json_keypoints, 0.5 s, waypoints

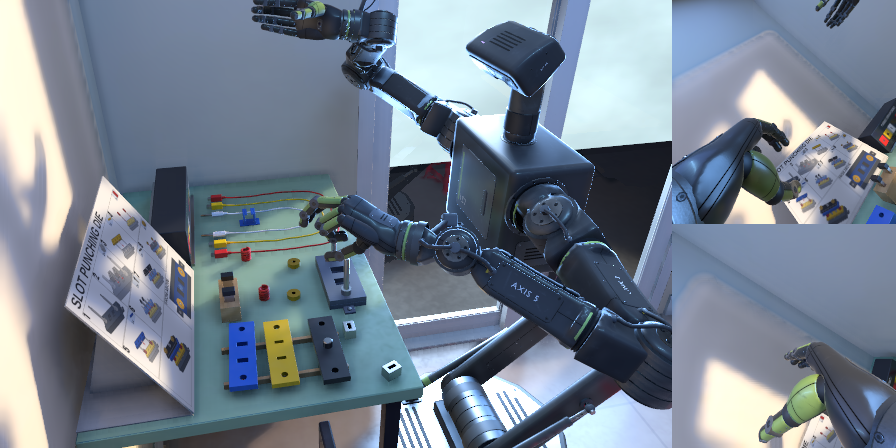R 469 -205 563, 85 51 17, 51 -86 2, 96, tips 15 -12 123, 21 106 124, 4 106 125, -13 107 122, -28 104 102. L 464 215 300, 71 -39 -59, -45 40 -80, 53, tips 15 -13 125, 24 -81 125, 6 -81 125, -10 -40 67, -21 -39 60. Camera 608 1001 815, -18 -83 -52, -98 21 0
{"right": {"points": [367.3, -265.6, 542.5, 439.1, -155.0, 562.1, 498.3, -254.7, 564.2], "thumb": [15.0, -12.0, 123.1], "index": [21.1, 105.6, 124.2], "middle": [4.0, 106.3, 125.3], "ring": [-12.5, 106.7, 121.6], "little": [-28.1, 104.4, 102.2]}, "left": {"points": [379.1, 261.3, 370.6, 447.7, 229.6, 270.4, 480.4, 200.3, 328.7], "thumb": [14.8, -12.8, 124.5], "index": [23.8, -81.1, 125.4], "middle": [5.9, -80.6, 125.4], "ring": [-9.7, -40.4, 66.6], "little": [-21.5, -39.2, 60.1]}}

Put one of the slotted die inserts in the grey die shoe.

{"right": {"points": [367.2, -265.3, 542.4, 439.0, -154.8, 562.0, 498.2, -254.5, 564.2]}, "left": {"points": [366.4, 264.2, 345.0, 426.3, 254.8, 235.1, 445.0, 195.9, 274.9], "thumb": [14.8, -12.4, 124.5], "index": [23.8, -81.3, 125.4], "middle": [5.8, -80.8, 125.4], "little": [-21.3, -39.2, 60.2]}}
